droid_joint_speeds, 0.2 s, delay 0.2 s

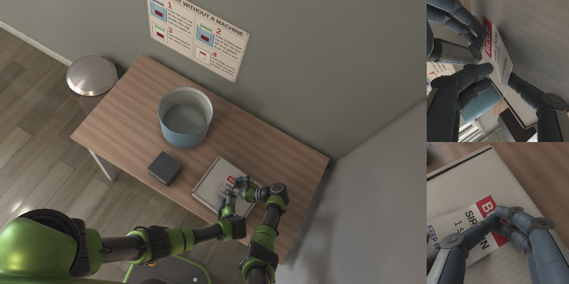R joints 8 23 43 51 -90 4, 592 -127 86, 43 52 -74, 77 -64 0, 0, tips 0 -5 145, 12 5 146, -12 0 144. L joints -54 21 48 -24 -76 65, 509 -100 99, 82 24 -52, -56 17 -81, 15, tips 0 18 146, 12 -15 147, -12 -15 146. Torso joints 801. Base. Camera 129 -21 1481, 40 4 -92, 35 -93 11

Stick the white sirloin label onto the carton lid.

[0.00, 0.00, 0.00, 0.00, 0.00, 0.00, 1.00, 0.000, -0.004, -0.006, 0.000, 0.000, 0.000, 0.000, 0.000, 0.000, 0.00, 0.00, 0.01, 0.00, 0.00, 0.00, 0.82, 0.000, 0.000, 0.000, 0.000, 0.000, 0.000, 0.000, 0.000, 0.000, 0.000, 0.000, 0.000, 0.00]
